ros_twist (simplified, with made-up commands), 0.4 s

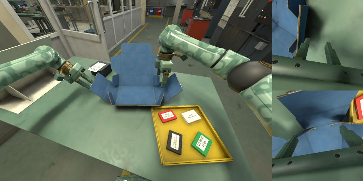R 592 -142 112, -6 -1 -100, -100 -1 6, 110. L 569 261 86, 0 -60 -80, 0 80 -60, 40. Base. Head 0 46. Camera 182 0 440, 69 0 -72, 0 -100 0

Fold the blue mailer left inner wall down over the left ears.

right_twist: {linear: {x: -0.003, y: 0.001, z: -0.019}, angular: {x: 0.00, y: 0.00, z: 0.00}}
right_gripper: {position: 0.110}
left_twist: {linear: {x: 0.000, y: 0.000, z: 0.000}, angular: {x: 0.00, y: 0.00, z: 0.00}}
left_gripper: {position: 0.040}
cmd_vel: {linear: {x: 0.000, y: 0.000}, angular: {z: 0.000}}
head: {pan: 0.00, tilt: 0.00}
